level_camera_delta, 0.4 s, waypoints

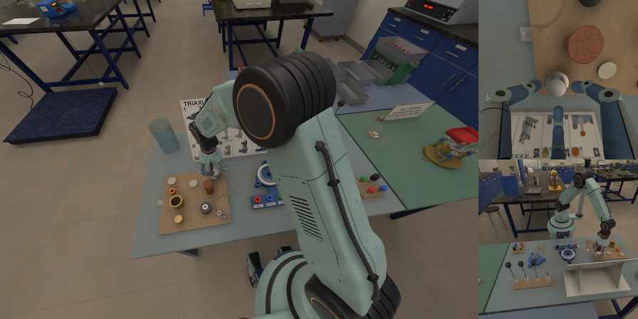R -116 619 376, -1 100 0, -94 -1 35, 51, tips 0 -38 146, 27 16 146, -28 16 146. Base. Camera 683, 0 82 57, 100 0 0

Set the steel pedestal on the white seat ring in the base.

R501502500500500500501t500504501i502501500m498501500
